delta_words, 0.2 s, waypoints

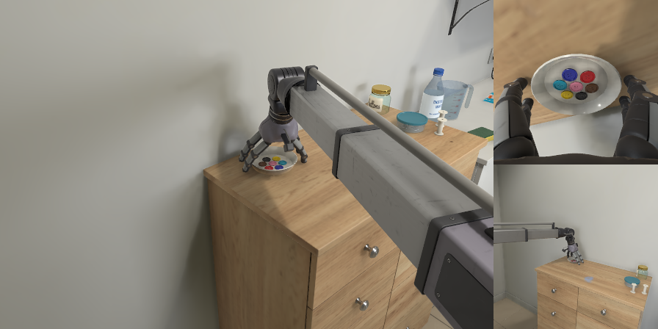R 59 540 944, -9 95 30, -96 -1 -27, 126, tips 18 -80 143, 18 80 143, -18 80 143, -18 -80 143. Camera 1424, -1 51 86, 100 2 0

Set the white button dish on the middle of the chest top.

R right 0t500506503i500494503m500493503r500506503
